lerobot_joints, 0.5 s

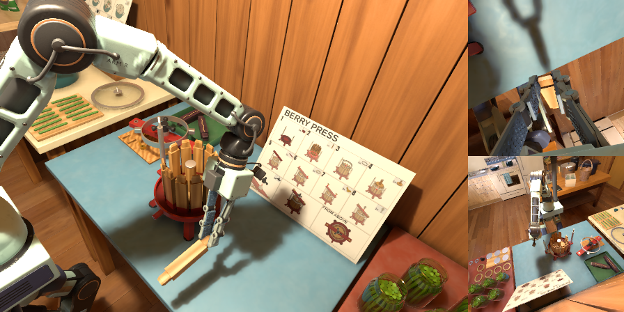R joints 27 36 0 94 -17 71 -11, 382 -273 166, -42 -10 -90, -10 -98 16, 22. Torso joints 329. Base. Camera 79 -570 787, 58 48 -66, 68 -73 7
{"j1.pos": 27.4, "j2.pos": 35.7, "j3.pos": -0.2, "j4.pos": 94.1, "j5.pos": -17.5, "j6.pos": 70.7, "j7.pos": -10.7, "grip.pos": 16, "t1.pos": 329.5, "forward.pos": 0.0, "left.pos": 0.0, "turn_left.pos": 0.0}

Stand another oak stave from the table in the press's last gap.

{"j1.pos": 13.6, "j2.pos": 7.9, "j3.pos": -0.3, "j4.pos": 119.6, "j5.pos": -21.5, "j6.pos": 58.5, "j7.pos": 22.4, "grip.pos": 7, "t1.pos": 329.4, "forward.pos": 0.0, "left.pos": 0.0, "turn_left.pos": 0.0}
